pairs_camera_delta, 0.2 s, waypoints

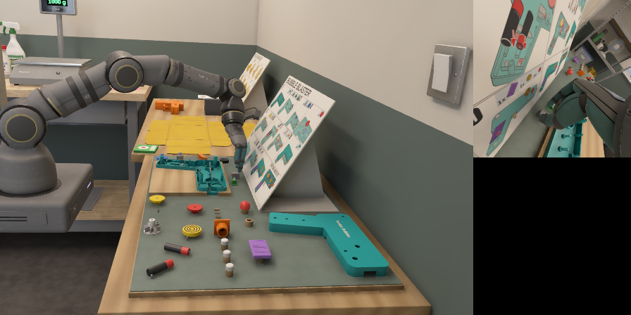R 6 24 1222, -5 95 31, 16 31 -94, 10, tips 13 23 105, 13 55 105, 5 37 63. Base. Camera 442, 5 -95 -30

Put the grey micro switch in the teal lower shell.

position x=-2 y=+15 z=+4 rotation rx=+0.0 ry=+0.6 rz=+0.1 grip=-1 thumb thumb_x=+0 thumb_y=+2 thumb_z=+0 index index_x=+0 index_y=-1 index_z=+0 middle middle_x=+0 middle_y=-1 middle_z=+0 | base forward=+0 left=+0 turn_left=+0.0
